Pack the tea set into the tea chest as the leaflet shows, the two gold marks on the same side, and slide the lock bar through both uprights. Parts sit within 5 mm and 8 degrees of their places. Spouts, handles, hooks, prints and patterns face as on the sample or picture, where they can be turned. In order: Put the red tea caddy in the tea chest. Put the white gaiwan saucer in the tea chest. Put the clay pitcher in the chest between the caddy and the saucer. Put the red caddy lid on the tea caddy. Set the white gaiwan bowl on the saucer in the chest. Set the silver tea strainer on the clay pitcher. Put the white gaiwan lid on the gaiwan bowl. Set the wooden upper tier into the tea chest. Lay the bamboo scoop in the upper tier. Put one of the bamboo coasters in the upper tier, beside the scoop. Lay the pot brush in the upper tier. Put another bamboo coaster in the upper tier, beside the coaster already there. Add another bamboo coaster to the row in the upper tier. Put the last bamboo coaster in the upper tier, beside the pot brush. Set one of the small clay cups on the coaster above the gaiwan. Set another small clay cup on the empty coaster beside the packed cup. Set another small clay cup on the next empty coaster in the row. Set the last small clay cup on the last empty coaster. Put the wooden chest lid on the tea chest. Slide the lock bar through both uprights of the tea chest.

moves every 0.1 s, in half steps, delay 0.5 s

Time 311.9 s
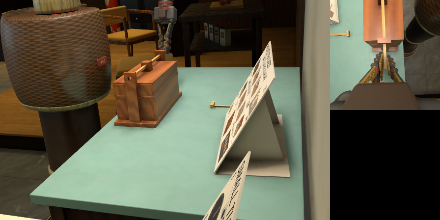C521 R492590656488592463405500530009e470427663

R496498494
R495498492
R495498490
R494498489
R494498489
R495496490
R495496490
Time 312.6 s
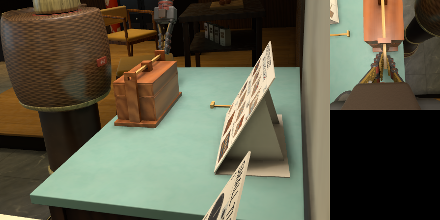C521 R492590655488592463405500530009e470427663

R495496490
R493498491
R496498494
hold
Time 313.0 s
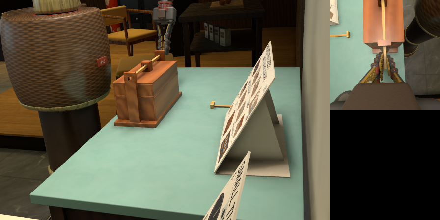C521 R492590654488592463405500530009e471426662

hold
R496496499
hold
R496496499500500500511
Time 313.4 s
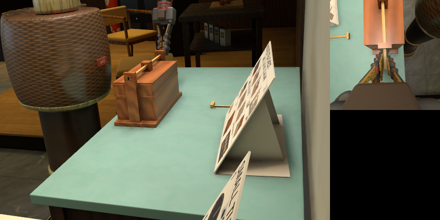C521 R491590652488592463405500530009e471426661

hold
hold
hold
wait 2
R499498504
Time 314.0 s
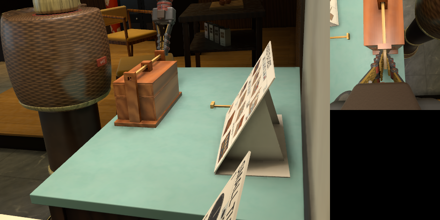C521 R491590651488592463405500530009e471426661

R502498511
R506500528
R511502545
R513502554
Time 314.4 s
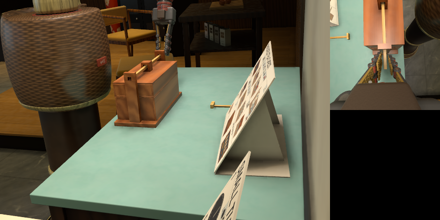C521 R491590651488592463405500530020e471426661

R513500554
R500500539
R482498519
R471498497
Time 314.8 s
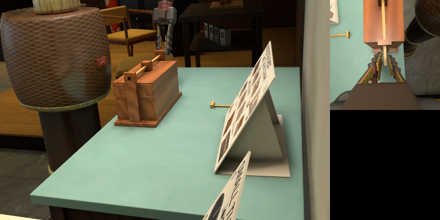C521 R492590655488592463405500530020e471427662

R474496477
R475498465
R478498462
R478498468
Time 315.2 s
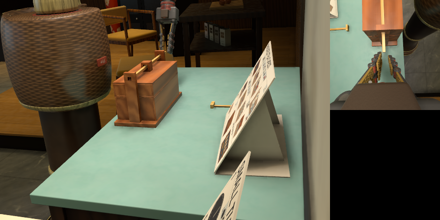C521 R494591665488592462405500530020e470430668

R480498473
R486498482
hold
R490498494
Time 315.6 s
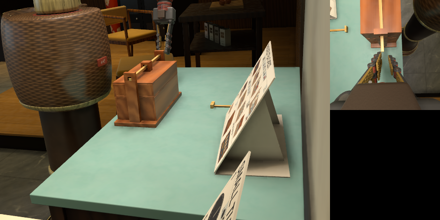C521 R491591662489592463404500529021e469428667

hold
hold
R492496503
R495492513499504502540
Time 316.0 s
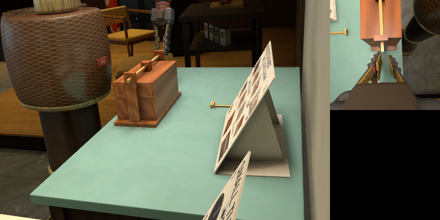C521 R490591658489592463404500529021e469427665

R501478526500502500540
R510462536500500500540
R513444539500500500540
R512434537500502500540
R510432534500500500540
R508438529500500500538
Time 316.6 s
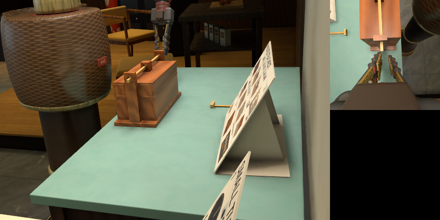C521 R489591659488592463405500530020e469427666

R505454521
R501468513
R499486504
hold
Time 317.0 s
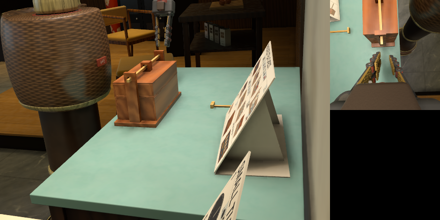C521 R492581667489592463405500530032e464421666

R496498499
R496496499
hold
hold
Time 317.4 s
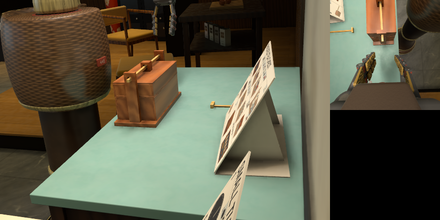C521 R493572671489592463405500530067e460416665

hold
hold
hold
R495504496500500500460
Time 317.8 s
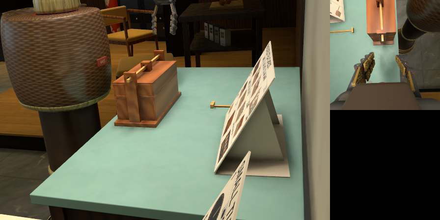C521 R494571672488592463405500530070e460416665

R495514492500500500460
R491528484500500500460
R489538479
R488544476
R488546476500500500460
R488546476500500500461
R486544475
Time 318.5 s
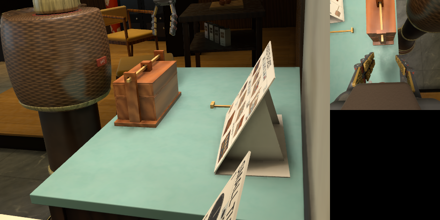C521 R493573671488592463405500530070e461417666

R487538478
R487528478501500498500
R490514477
R490504477
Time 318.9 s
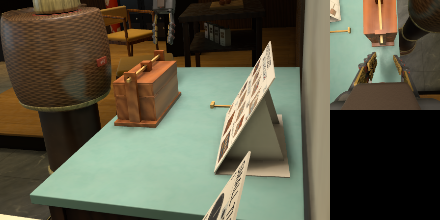C521 R492582667488592463405500530051e465422667

R493498480
R493496484
R494496487
R494498489
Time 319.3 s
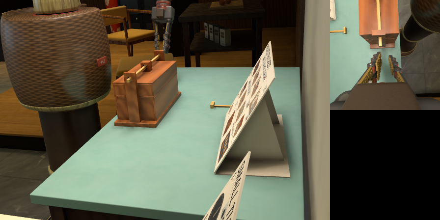C521 R490590662488592463405500530020e468428667

R495498492
hold
hold
hold
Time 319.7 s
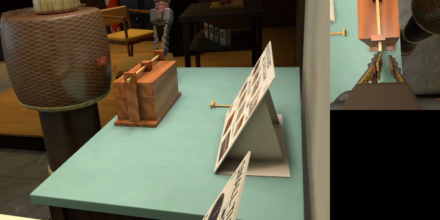C521 R488591658488592463405500530021e469428666

R499494508
R502490518500500500540
R506478528500500500540
R508464535500500500540
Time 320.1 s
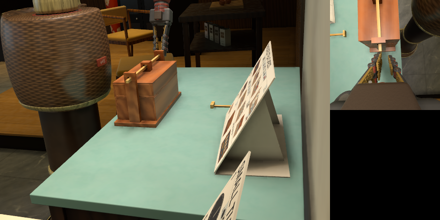C521 R488591657488592463405500530021e469427665

R510444540500500500540
R509432538500500500540
R509430533502500501540
R508436529502500501540
R505454521500500500535
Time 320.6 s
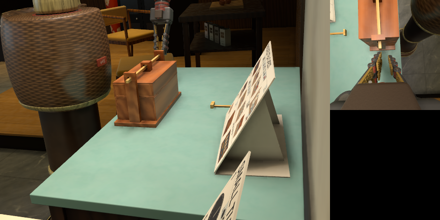C521 R489590660488592463405500530021e468427666

R501470513
R498486506
hold
hold
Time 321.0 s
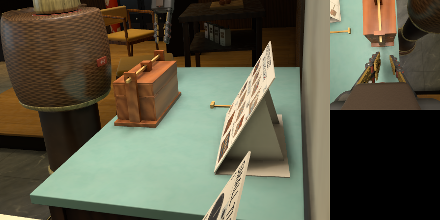C521 R491578668488592463405500530035e462419666

hold
hold
hold
hold
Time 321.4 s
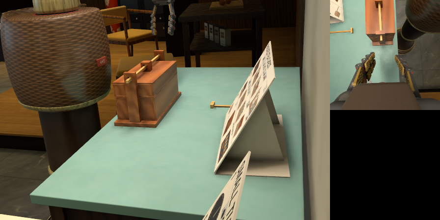C521 R492571671488592463405500530070e459416665

hold
hold
hold
hold
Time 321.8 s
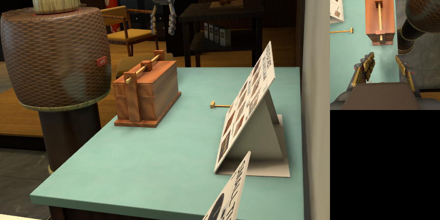C521 R492571671488592463405500530070e459416665

hold
hold
hold
hold
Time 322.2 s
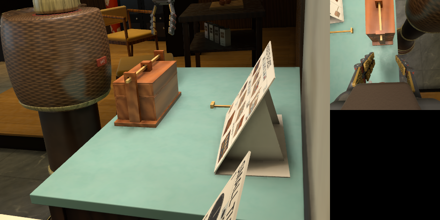C521 R492571671488592463405500530070e459416665

done
